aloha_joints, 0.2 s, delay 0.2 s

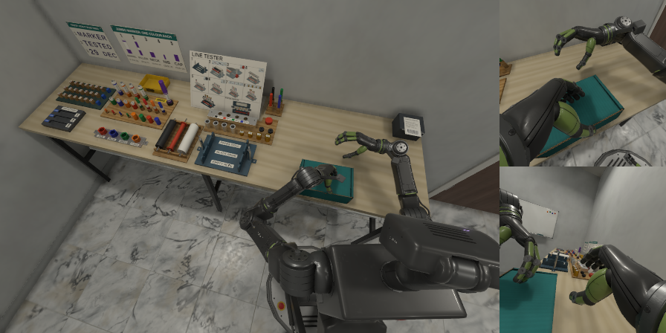R joints 39 19 -12 80 102 -71 -41, 543 -67 947, -4 81 -59, 44 54 71, 66, tips 15 6 124, 21 87 126, 4 87 125, -12 88 121, -27 90 109. L joints 40 24 -36 127 52 -89 55, 392 -2 922, -20 -47 -86, -93 37 2, 67, tips 14 -6 125, 21 -88 126, 4 -88 126, -13 -88 122, -27 -91 109. Torso joints 343. Base. Camera -6 339 1783, 49 1 -87, -2 -100 -2
[0.705, 0.421, -0.624, 2.221, 0.914, -1.546, 0.953, 0.70, 0.014, -0.006, 0.125, 0.021, -0.088, 0.126, 0.004, -0.088, 0.126, -0.013, -0.088, 0.122, -0.027, -0.091, 0.109, 0.673, 0.326, -0.208, 1.394, 1.785, -1.235, -0.708, 0.68, 0.015, 0.006, 0.124, 0.021, 0.087, 0.126, 0.004, 0.087, 0.125, -0.012, 0.088, 0.121, -0.027, 0.090, 0.109, 0.343, 0.000, 0.000, 0.000]

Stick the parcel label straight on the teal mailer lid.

[0.704, 0.422, -0.623, 2.219, 0.915, -1.546, 0.952, 0.71, 0.015, -0.006, 0.125, 0.022, -0.088, 0.126, 0.004, -0.088, 0.126, -0.013, -0.088, 0.122, -0.027, -0.091, 0.109, 0.682, 0.352, -0.191, 1.414, 1.801, -1.254, -0.678, 0.68, 0.015, 0.007, 0.124, 0.021, 0.087, 0.126, 0.004, 0.087, 0.125, -0.012, 0.088, 0.121, -0.027, 0.090, 0.109, 0.343, 0.000, 0.000, 0.000]
